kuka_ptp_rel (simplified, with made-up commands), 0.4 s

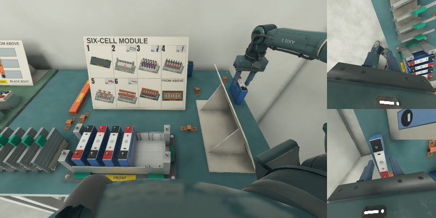R joints 100 71 -114 65 -81 78 20, 457 -574 85, 0 0 -100, 46 89 0, 45. L joints 119 74 -111 126 -80 90 -99, 349 302 180, 1 0 -100, 50 -87 0, 33. Torso joints 403. Base. Head -24 47. Camera 102 -32 491, 62 -27 -73, -40 -92 0

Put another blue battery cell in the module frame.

R: PTP_REL {A1 -1.24, A2 -0.33, A3 -0.13, A4 -0.27, A5 0.33, A6 -1.29, A7 -0.01}
